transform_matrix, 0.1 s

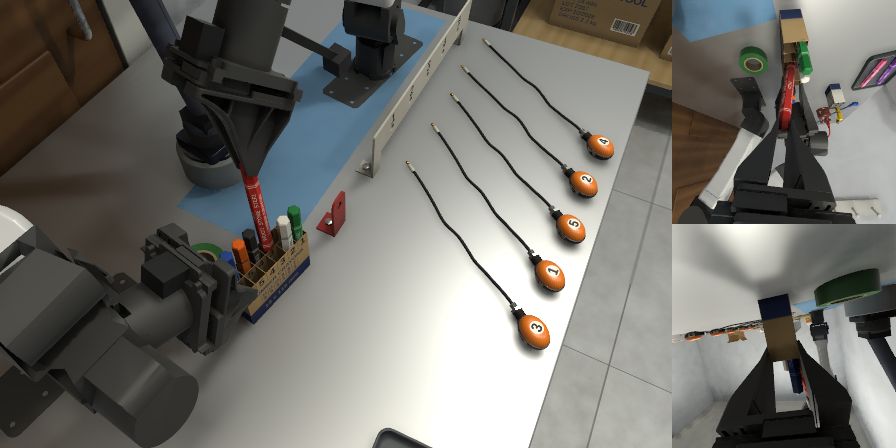R 191 -153 63, 2 93 -38, -100 2 1, 34. L 166 -78 181, 5 -64 -77, 96 -19 22, 13. Camera 451 -304 571, -36 45 -82, 80 60 -2
right matrix: -0.021 -1.000 0.016 0.191 -0.376 0.022 0.927 -0.153 -0.927 0.013 -0.376 0.063; gripper: 0.034
left matrix: 0.283 0.958 0.047 0.166 0.743 -0.188 -0.642 -0.078 -0.606 0.217 -0.765 0.181; gripper: 0.013

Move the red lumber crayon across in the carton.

right matrix: -0.021 -1.000 0.016 0.191 -0.376 0.023 0.926 -0.153 -0.926 0.014 -0.376 0.063; gripper: 0.033
left matrix: 0.277 0.959 0.056 0.162 0.739 -0.176 -0.650 -0.078 -0.614 0.221 -0.758 0.179; gripper: 0.009
